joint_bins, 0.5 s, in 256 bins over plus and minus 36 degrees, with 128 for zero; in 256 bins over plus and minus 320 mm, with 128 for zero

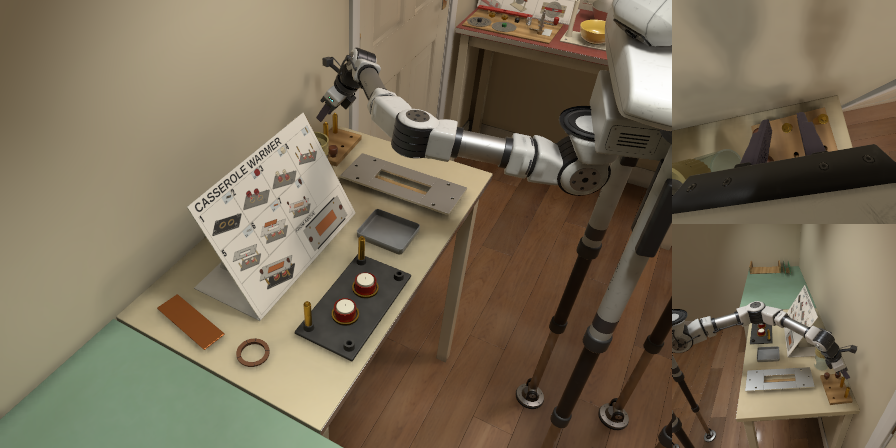R joints -9 96 93 73 108 68 -53, 902 -322 114, 51 -15 -84, -28 -96 0, 36. Torso joints 643. Base. Camera 479 1130 1011, 20 -72 -66, -97 -25 -1

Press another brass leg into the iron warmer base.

129 118 136 126 135 120 125 84 128 128 128 128
